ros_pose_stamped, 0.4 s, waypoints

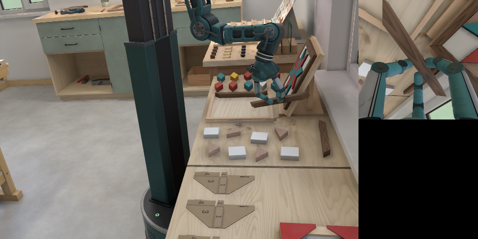R 423 -2 100, 31 13 -94, 80 50 33, 26, tips 0 -21 151, 21 12 152, -16 9 151. Base. Camera 839 -1175 635, -54 73 -43, 83 55 -11
pose: {position: {x: 0.4232, y: -0.0024, z: 0.1002}, orientation: {x: 0.483, y: 0.859, z: 0.136, w: 0.103}}
gripper: {position: 0.0257}
thumb: {thumb_x: 0.0000, thumb_y: -0.0208, thumb_z: 0.1509}
index: {index_x: 0.0206, index_y: 0.0119, index_z: 0.1524}
middle: {middle_x: -0.0164, middle_y: 0.0095, middle_z: 0.1507}
base: {forward: 0.0000, left: 0.0000, turn_left: 0.000}

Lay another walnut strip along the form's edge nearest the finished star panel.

pose: {position: {x: 0.3803, y: 0.0368, z: 0.0865}, orientation: {x: 0.727, y: 0.664, z: 0.165, w: 0.064}}
gripper: {position: 0.0111}
thumb: {thumb_x: 0.0000, thumb_y: -0.0171, thumb_z: 0.1493}
index: {index_x: 0.0108, index_y: 0.0060, index_z: 0.1479}
middle: {middle_x: -0.0107, middle_y: 0.0064, middle_z: 0.1476}
base: {forward: 0.0002, left: 0.0000, turn_left: 0.000}
